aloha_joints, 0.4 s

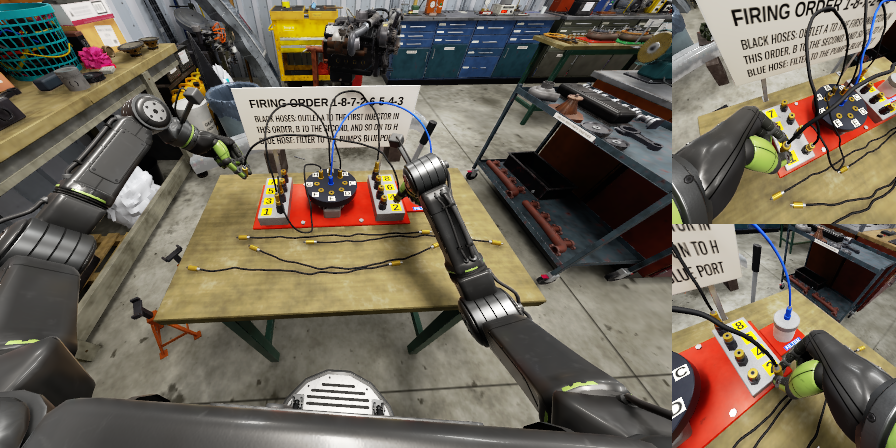R joints 41 12 -27 99 1 -102 84, 593 -154 125, 29 33 -90, 60 -79 -10, 2, tips 16 35 125, 17 58 126, 6 45 62, -10 43 56, -22 42 51. L joints 68 48 -47 69 89 -78 26, 594 282 196, -24 -56 -79, -96 4 26, 0, tips 11 -37 124, 17 -58 126, 6 -45 62, -10 -43 56, -22 -42 51. Torso joints 455. Base. Head 3 49. Camera 104 6 570, 65 4 -76, 6 -100 0
[1.185, 0.833, -0.821, 1.198, 1.549, -1.354, 0.462, 0.00, 0.011, -0.037, 0.124, 0.017, -0.058, 0.126, 0.006, -0.045, 0.062, -0.010, -0.043, 0.056, -0.022, -0.042, 0.051, 0.712, 0.212, -0.463, 1.722, 0.023, -1.776, 1.473, 0.02, 0.016, 0.035, 0.125, 0.017, 0.058, 0.126, 0.006, 0.045, 0.062, -0.010, 0.043, 0.056, -0.022, 0.042, 0.051, 0.455, 0.000, 0.000, 0.000, 0.056, 0.861]

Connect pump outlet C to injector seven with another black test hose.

[1.181, 0.842, -0.819, 1.220, 1.549, -1.354, 0.474, 0.00, 0.015, -0.052, 0.119, 0.019, -0.041, 0.120, 0.006, -0.045, 0.062, -0.010, -0.043, 0.055, -0.021, -0.041, 0.052, 0.707, 0.217, -0.460, 1.738, 0.024, -1.783, 1.473, 0.00, 0.018, 0.050, 0.119, 0.018, 0.042, 0.121, 0.006, 0.045, 0.063, -0.010, 0.043, 0.055, -0.021, 0.041, 0.051, 0.455, 0.055, 0.019, 0.001, 0.053, 0.861]
